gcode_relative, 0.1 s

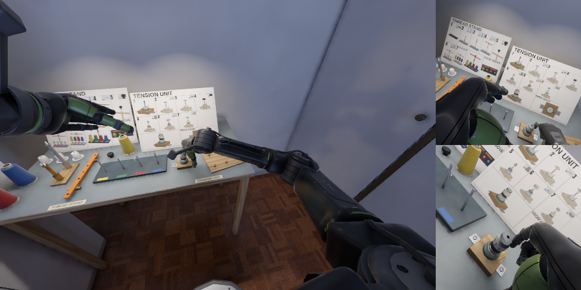R 579 -53 71, 16 3 -99, 95 25 17, 50, tips 15 3 124, 13 92 125, 7 44 74, -10 40 66, -21 39 59. L 464 103 349, 35 -66 -66, -87 -50 4, 96, tips 15 12 123, 21 -106 124, 4 -106 125, -13 -107 122, -28 -104 102. Camera 105 -27 521, 73 -24 -63, -31 -95 0

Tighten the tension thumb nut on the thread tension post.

T1 G91 G1 X-2.0 Y2.8 Z0.5 A0.0 B0.0 C0.0 S47.9
T1 M100 (index) 0.3 -1.1 0.9
T2 G91 G1 X-0.2 Y-0.2 Z0.1
